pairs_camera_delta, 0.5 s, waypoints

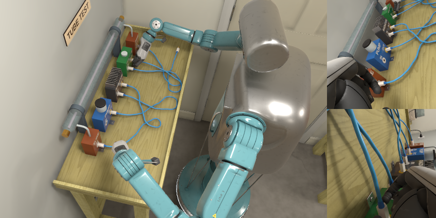R -154 -247 1489, -61 40 69, -13 80 -58, 13, tips 18 27 106, 17 66 108, 6 43 66. L -139 183 1005, -5 57 82, 44 75 -50, 15, tips 17 -26 107, 17 -69 107, 6 -43 74. Base. Camera 1108, 5 -58 -81

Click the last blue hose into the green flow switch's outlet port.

R: position x=+19 y=+3 z=-3 rotation rx=-0.1 ry=+2.0 rz=+4.3 grip=-1 thumb thumb_x=+0 thumb_y=+1 thumb_z=+1 index index_x=+0 index_y=+1 index_z=+0 middle middle_x=+0 middle_y=+0 middle_z=+7 | L: position x=+0 y=+0 z=+0 thumb thumb_x=+0 thumb_y=+1 thumb_z=+0 index index_x=+0 index_y=+0 index_z=+0 middle middle_x=+0 middle_y=+0 middle_z=+0 | base forward=+0 left=+0 turn_left=+0.0
